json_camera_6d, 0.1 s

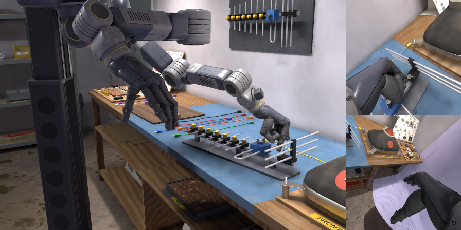R -52 10 738, 3 97 25, 91 8 -41, 96, tips 15 -12 123, 21 106 124, 4 106 125, -13 107 122, -28 104 102. L 324 101 1063, 6 100 4, -99 6 -11, 0, tips 21 -44 80, 17 -48 124, 6 -44 75, -10 -40 66, -23 -39 59. Base. Camera 452, -4 -97 -24
{"right": {"position": [-0.052, 0.010, 0.738], "rotation": [0.420, -0.239, 0.875, 0.907, 0.076, -0.415], "gripper": 0.096, "thumb": [0.015, -0.012, 0.123], "index": [0.021, 0.106, 0.124], "middle": [0.004, 0.106, 0.125], "ring": [-0.013, 0.107, 0.122], "little": [-0.028, 0.104, 0.102]}, "left": {"position": [0.324, 0.101, 1.063], "rotation": [0.109, 0.037, -0.993, -0.993, 0.060, -0.107], "gripper": 0.000, "thumb": [0.021, -0.044, 0.080], "index": [0.017, -0.048, 0.124], "middle": [0.006, -0.044, 0.075], "ring": [-0.010, -0.040, 0.066], "little": [-0.023, -0.039, 0.059]}, "base": [0.000, 0.000, 0.000]}

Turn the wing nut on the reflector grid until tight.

{"right": {"position": [-0.051, 0.010, 0.738], "rotation": [0.420, -0.240, 0.875, 0.907, 0.077, -0.415], "gripper": 0.096, "thumb": [0.015, -0.012, 0.123], "index": [0.021, 0.106, 0.124], "middle": [0.004, 0.106, 0.125], "ring": [-0.013, 0.107, 0.122], "little": [-0.028, 0.104, 0.102]}, "left": {"position": [0.332, 0.100, 1.066], "rotation": [0.109, 0.035, -0.993, -0.992, 0.059, -0.107], "gripper": 0.000, "thumb": [0.021, -0.044, 0.080], "index": [0.017, -0.047, 0.124], "middle": [0.006, -0.044, 0.074], "ring": [-0.010, -0.040, 0.067], "little": [-0.023, -0.039, 0.059]}, "base": [0.000, 0.000, 0.000]}
